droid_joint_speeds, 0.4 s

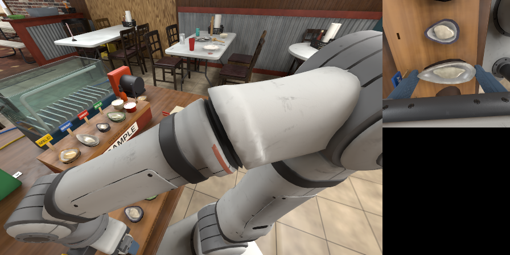R joints -71 -16 135 0 62 113, 145 253 59, -1 -1 -100, -67 -74 1, 101. Torso joints 261. Base. Camera -1 115 498, 67 -31 -68, -42 -91 0

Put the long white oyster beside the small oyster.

[-0.04, 0.02, 0.04, -0.03, -0.10, 0.04, 0.10, 0.000, 0.000, 0.000, 0.000]
